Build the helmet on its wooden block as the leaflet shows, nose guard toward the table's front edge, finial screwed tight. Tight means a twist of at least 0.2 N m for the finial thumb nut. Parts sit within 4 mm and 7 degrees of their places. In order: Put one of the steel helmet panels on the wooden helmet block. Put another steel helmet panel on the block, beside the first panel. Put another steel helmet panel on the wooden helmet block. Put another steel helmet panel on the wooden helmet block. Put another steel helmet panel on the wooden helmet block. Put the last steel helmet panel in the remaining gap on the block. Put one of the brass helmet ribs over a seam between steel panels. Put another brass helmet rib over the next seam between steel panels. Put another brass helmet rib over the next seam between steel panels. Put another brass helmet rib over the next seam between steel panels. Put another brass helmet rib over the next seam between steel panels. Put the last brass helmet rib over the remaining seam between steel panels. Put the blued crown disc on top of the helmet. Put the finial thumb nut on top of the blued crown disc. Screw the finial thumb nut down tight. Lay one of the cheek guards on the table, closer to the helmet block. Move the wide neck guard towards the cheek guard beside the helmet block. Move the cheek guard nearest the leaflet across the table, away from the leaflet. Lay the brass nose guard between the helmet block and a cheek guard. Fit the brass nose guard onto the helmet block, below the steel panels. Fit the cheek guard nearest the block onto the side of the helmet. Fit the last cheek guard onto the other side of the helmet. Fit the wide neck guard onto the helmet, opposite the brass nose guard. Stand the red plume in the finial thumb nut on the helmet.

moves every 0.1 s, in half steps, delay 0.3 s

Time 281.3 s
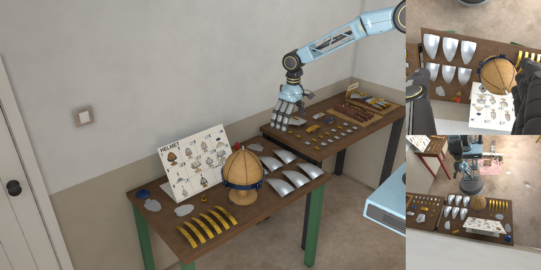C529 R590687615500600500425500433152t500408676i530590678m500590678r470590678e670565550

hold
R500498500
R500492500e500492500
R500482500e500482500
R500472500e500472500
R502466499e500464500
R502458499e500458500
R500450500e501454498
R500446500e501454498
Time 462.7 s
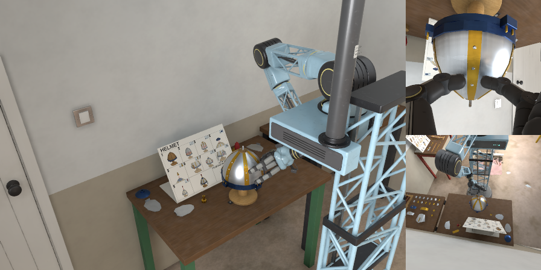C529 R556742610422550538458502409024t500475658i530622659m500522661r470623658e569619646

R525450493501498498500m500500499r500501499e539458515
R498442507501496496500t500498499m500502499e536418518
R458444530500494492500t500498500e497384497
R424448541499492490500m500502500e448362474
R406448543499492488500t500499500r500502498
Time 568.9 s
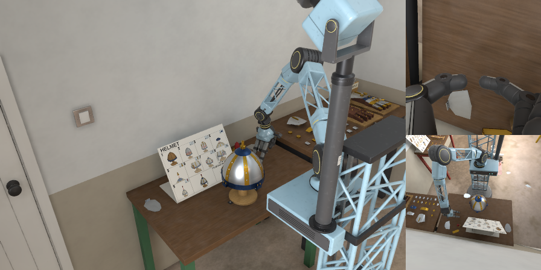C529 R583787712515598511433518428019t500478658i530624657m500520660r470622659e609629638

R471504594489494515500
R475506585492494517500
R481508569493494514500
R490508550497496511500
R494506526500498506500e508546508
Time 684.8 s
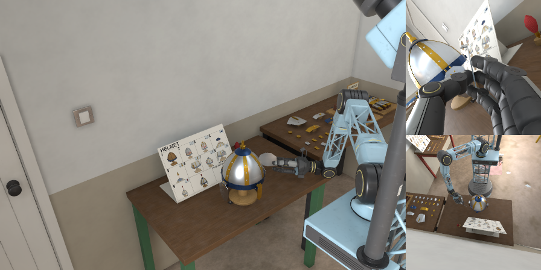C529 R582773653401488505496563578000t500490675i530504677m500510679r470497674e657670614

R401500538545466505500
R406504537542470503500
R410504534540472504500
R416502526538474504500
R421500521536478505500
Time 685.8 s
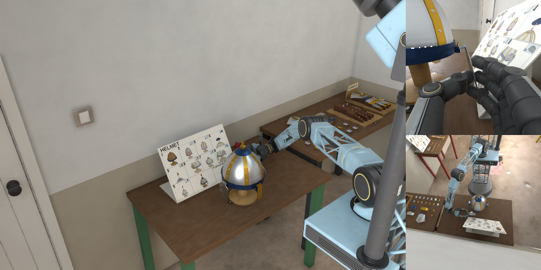C529 R536774665415501448448501585000t500490675i530504677m500510678r470497674e617700614

R462500473500500500500
R474498480
R487498489
hold
Ri500497499m500482492
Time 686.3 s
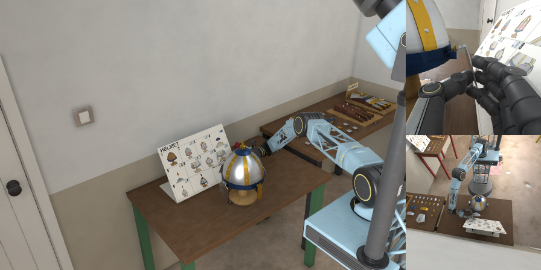C529 R525774658415501448448500585000t500490675i530504677m500510678r470496674e612696614

hold
R500500500
hold
R503500495499506502500
R505496486495514505500
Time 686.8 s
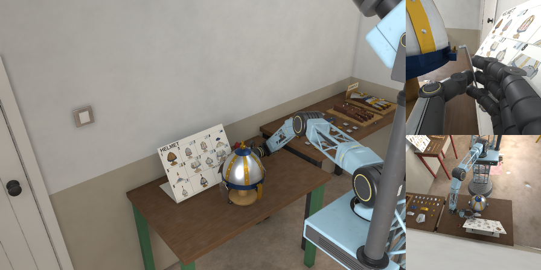C529 R524774658415501448448500585000t500490675i530504678m500509679r470496674e611694614

R510496483495518505500
R510496483497516503500
R508498483499510502500
R509496485
R508500490
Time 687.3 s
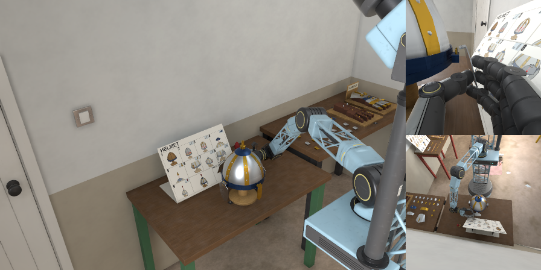C529 R525774655410497456456500590000t500490675i530504678m500509679r470496674e613690614

hold
R501500498
hold
hold
R500504500m500481491
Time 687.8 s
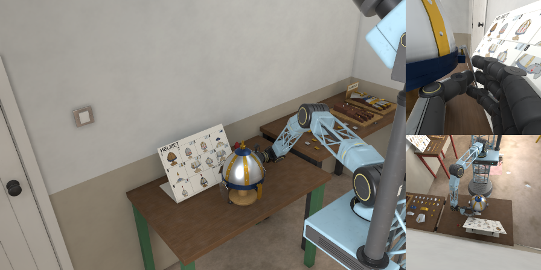C529 R527774653409496459459500591000t500490675i530504678m500509679r470496674e616685615

R500508500498502501500
R500512500
R500512500
R500510500
hold
hold
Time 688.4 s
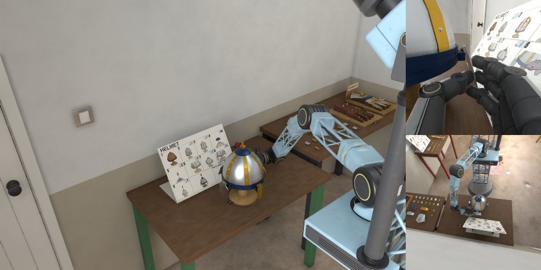C529 R527775653409496460460501591000t500490675i530504678m500509678r470496674e616686615

hold
Rt500507497i500498499m500490496
Rt500499500i500499500m500499500
Ri500501500m500501500r500501500
hold
R499500498t500500499i500502499m500501499r500502500
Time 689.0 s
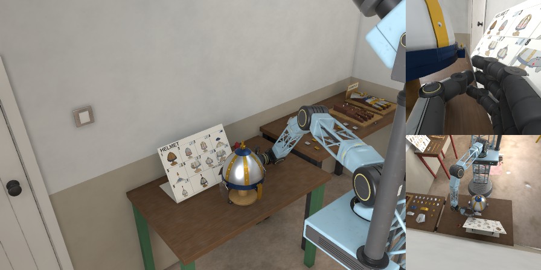C529 R527776653409496460460501591000t500490675i530504678m500510679r470496674e616688615

Rt500499499r500502500
Rt500495500i500506500m500504500r500506501
Rt500489501i500514501m500508500r500516503
Rt500485501i500515501m500510500r500520503
Rt500484501i500514501m500511500r500521503
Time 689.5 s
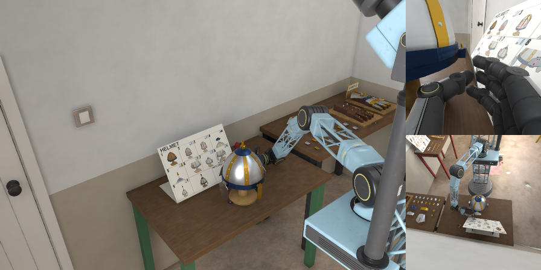C529 R527776653409496460460501591001t500488674i530507677m500512678r470498674e616688615

Rt500490501i500509500r500515502
Rt500495500
Rt500500501
Rt500502500r500502500
R508500506
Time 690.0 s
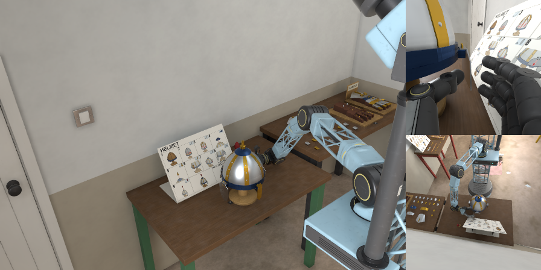C529 R527776653409496460460501591031t500471676i530524678m500525679r470523678e616688615

R521500515
R533500524
R541498529
R549496537
R564490545
R577482548501500502500e550512508
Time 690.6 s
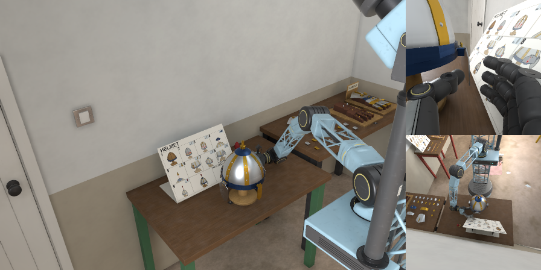C529 R531777655409496460460501591031t500472676i530526678m500526679r470525678e617689615

R586470546
R580468539
R563474527
R537484515500500500500
R519492508
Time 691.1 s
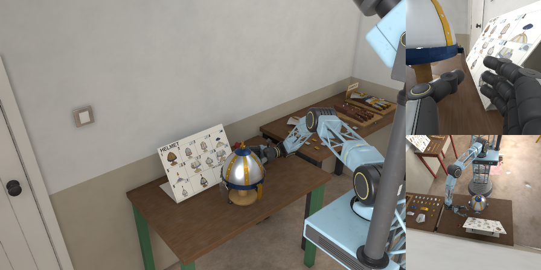C529 R548773666409495460460501591031t500472676i530526678m500526679r470525678e627692616

hold
hold
hold
R500498500
hold
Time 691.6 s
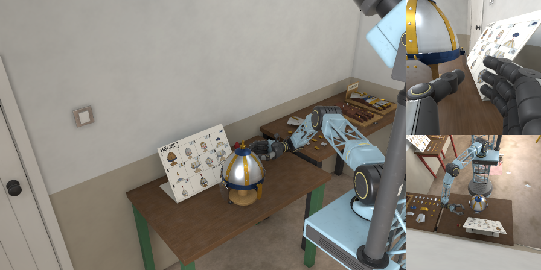C529 R557769670409496460460500592031t500472676i530526678m500526679r470525678e632690617

hold
Ri500501500r500501500
Rt500491503i500514503m500509502r500514503
Rt500470507i500540506m500530505r500540506
Rt500449504i500572495m500546503r500572495
Rt500444497i500575483m500554497r500575483
Rt500461494m500539494
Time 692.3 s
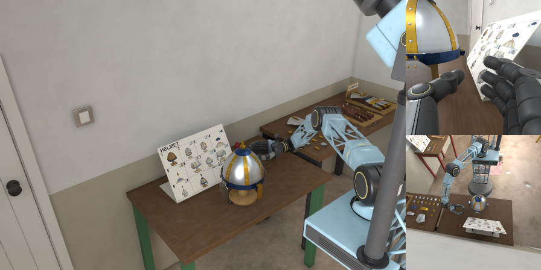C529 R557769670409496460460500592033t500471676i530528679m500527679r470528679e632690617

hold
Rt500489496i500515489r500516489
Ri500512490r500512490
R500500500499502498500t500498499m500498500
R503500505495510495500t500504499m500494500
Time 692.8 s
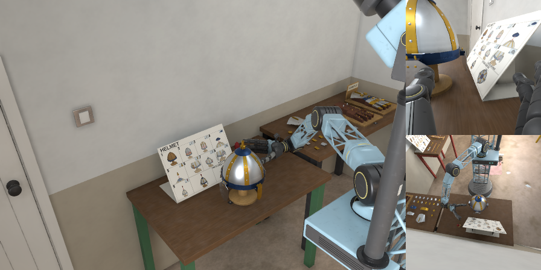C529 R557769670409496460460500592152t500413678i530613667m500588679r470612667e632690617

R505496513489520490500t500508500m500491500
R507492519482532486500t500510500m500490500
R506490521478540481500t500511500m500490500
R502490522475544477500t500509500m500490500
R498490523475546476500t500507500m500489500e511396485
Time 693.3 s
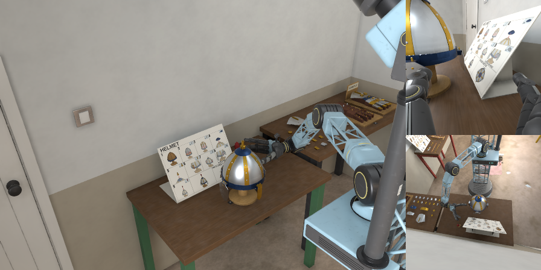C529 R558769672406497466466505594148t500412676i530624657m500584678r470624657e633686617

R493490520473546474500t500506499m500489500
R492490517474546474500t500506499m500489500
R488490516474544474500t500507499m500489500
R488492516474544474500t500508500m500488500
R488492516474544472500t500509500m500488500
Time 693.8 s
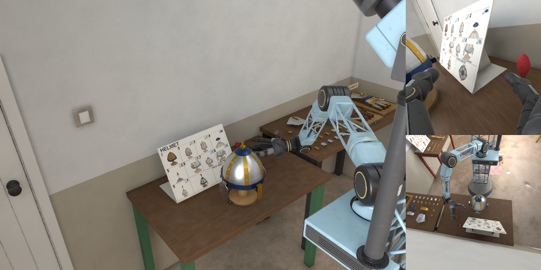C529 R557767678401512503507529595119t500425677i530625657m500567678r470624657e636662614

R489494513474544472500t500509500m500488500
R490494511474546472500t500509500m500489500
R492496510472546472500t500509500m500489500
R494496510472544472500t500509500m500488500
R496496509472544472500t500510500m500489500
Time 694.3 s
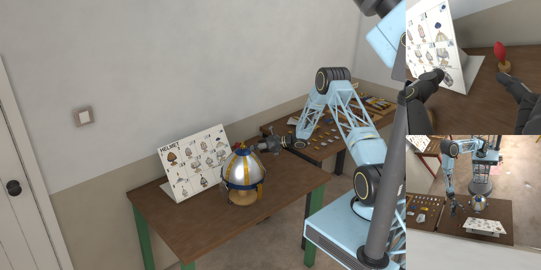C529 R555766683414537535549543575091t500436676i530625657m500550678r470624657e628638605

R499496511472544472500t500510500m500495500
R501492510472544472500t500510500m500495500e459458463
R501490510471544475500t500511500e483470475
R501488510471542477500t500512500m500498500e498482486
R499488511469540477500t500508500m500499500e508496498
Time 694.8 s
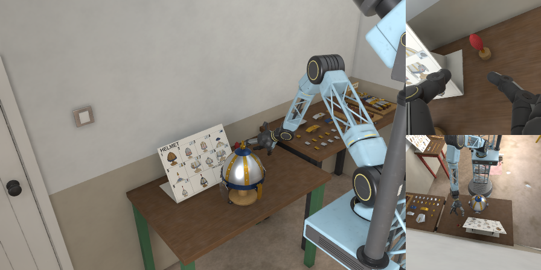C529 R555766686443565550582543538064t500448676i530625657m500535678r470624657e615622595

R494486510466538480500t500504499i500498502m500492498r500499501e503508505
R494486510463540485500t500501500i500500501m500500499r500501500e497518511
R486486504460538488500t500504500m500501500e494528518
R484486502457536493500t500506499i500499501m500496499r500498502e499540527
R484488502453536496500t500501500i500499500m500502501r500499501e503552534
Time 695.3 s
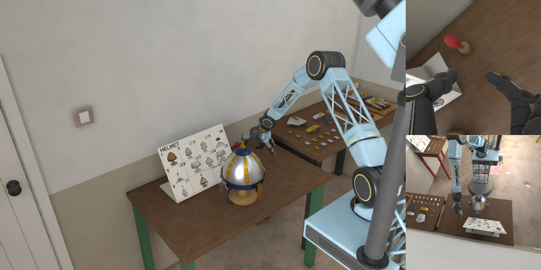C529 R557764688476586544595530494047t500461676i530624657m500531678r470624657e615619592

R488488501452534500500t500502500e509564541
R488488501452530504500i500504496
R497486505451526509500i500503497
R504486507454522512500i500503497
R509488510462516512500i500503497
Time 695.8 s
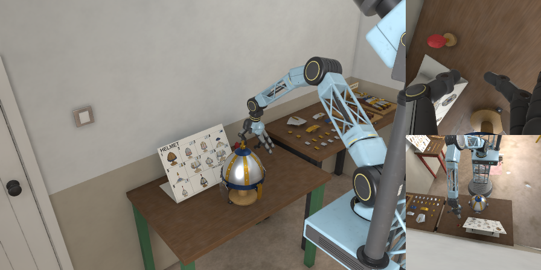C529 R554761687491599513588514454043t500464676i530620661m500531678r470625657e615628598

R511492510473512509500i500503497
R506496509485506506500i500503497
R503500505
R503502503498500501500i500503497
hold
